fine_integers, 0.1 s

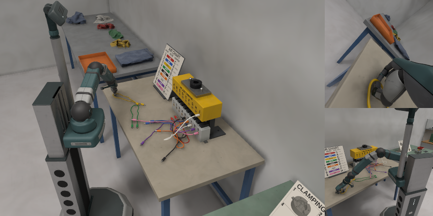R 127 718 823, 16 4 -99, -11 99 2, 0, tips 18 37 106, 19 53 108, 7 45 62. Base. Camera 516 -1315 2060, 0 83 -56, 100 0 -1
12657,71834,82314,-1565,29748,438,0,1843,3709,10632,1897,5274,10799,661,4512,6247,0,0,0

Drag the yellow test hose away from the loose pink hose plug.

12662,71836,82336,-1573,29758,445,0,1793,4308,10382,1997,4824,10499,661,4463,6406,21,0,2
